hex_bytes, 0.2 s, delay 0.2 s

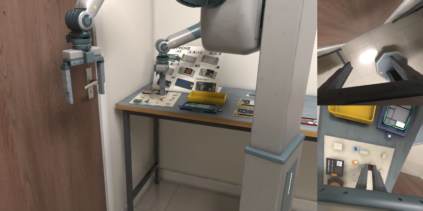R 19 480 1547, -1 100 1, -23 1 -97, 14. L -261 316 992, 0 100 0, 63 0 77, 128. Base. Camera 534, 0 34 94, 100 0 0

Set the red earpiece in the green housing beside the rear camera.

8E58CD8037FD808447EC6800800800800800800000800800800
